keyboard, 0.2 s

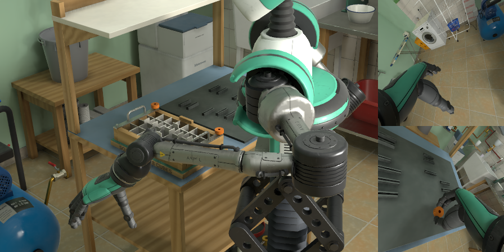R 293 974 2043, 0 100 0, -26 -1 97, 23, tips 15 26 124, 24 65 125, 6 64 125, -10 40 58, -21 41 53. L -200 764 1030, 0 100 0, 98 0 -22, 96, tips 15 12 123, 21 -106 124, 4 -106 125, -13 -107 122, -28 -104 102. Base. Camera 1833, -1 47 88, 100 3 0

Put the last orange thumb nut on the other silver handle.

R> x15 thumb 0 1 0 index -1 -1 0 ring -1 1 -1 little 0 1 -1
